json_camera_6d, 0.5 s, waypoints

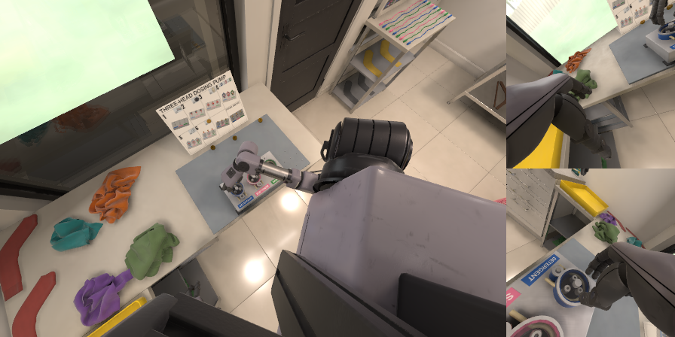R -91 79 817, -2 34 94, -74 62 -24, 35, tips 15 22 125, 23 72 126, 5 72 126, -11 40 66, -27 38 59. L -164 459 596, 0 32 95, 78 60 -20, 96, tips 15 12 123, 26 -105 124, 5 -106 125, -16 -106 122, -40 -102 103. Base. Camera 1732, 0 -31 -95
{"right": {"position": [-0.091, 0.079, 0.817], "rotation": [0.668, 0.702, -0.246, -0.744, 0.623, -0.242], "gripper": 0.035, "thumb": [0.015, 0.022, 0.125], "index": [0.023, 0.072, 0.126], "middle": [0.005, 0.072, 0.126], "ring": [-0.011, 0.040, 0.066], "little": [-0.027, 0.038, 0.059]}, "left": {"position": [-0.164, 0.459, 0.596], "rotation": [0.632, -0.735, 0.245, 0.775, 0.599, -0.201], "gripper": 0.096, "thumb": [0.015, 0.012, 0.123], "index": [0.026, -0.105, 0.124], "middle": [0.005, -0.106, 0.125], "ring": [-0.016, -0.106, 0.122], "little": [-0.040, -0.102, 0.103]}, "base": [0.000, 0.000, 0.000]}

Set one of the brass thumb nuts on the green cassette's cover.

{"right": {"position": [-0.192, -0.065, 0.922], "rotation": [0.159, 0.935, -0.318, -0.987, 0.150, -0.052], "gripper": 0.036, "thumb": [0.015, 0.022, 0.125], "index": [0.022, 0.073, 0.126], "middle": [0.005, 0.072, 0.126], "ring": [-0.012, 0.040, 0.066], "little": [-0.027, 0.038, 0.059]}, "left": {"position": [-0.164, 0.459, 0.596], "rotation": [0.632, -0.735, 0.246, 0.775, 0.599, -0.202], "gripper": 0.096, "thumb": [0.015, 0.012, 0.123], "index": [0.026, -0.105, 0.124], "middle": [0.005, -0.106, 0.125], "ring": [-0.016, -0.106, 0.122], "little": [-0.040, -0.102, 0.103]}, "base": [0.000, 0.000, 0.000]}
